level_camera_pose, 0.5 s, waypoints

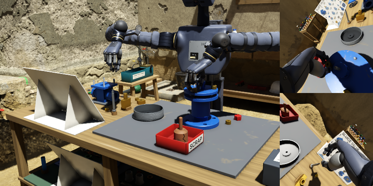R -131 289 1477, 0 100 -1, -40 -1 -92, 22, tips 15 29 124, 24 65 125, 6 65 125, -10 40 66, -22 39 60. L 220 344 1246, 0 100 0, 99 0 14, 15, tips 16 -31 124, 25 -61 125, 6 -60 125, -9 -40 61, -21 -40 55. Camera 536, -1 27 96, 100 5 0
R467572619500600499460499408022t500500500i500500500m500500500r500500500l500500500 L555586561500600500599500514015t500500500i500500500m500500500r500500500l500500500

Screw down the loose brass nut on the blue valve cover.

Rt501499500 L555586562500600500573500431001t500489497i498507498m500507497r500500497l500500498
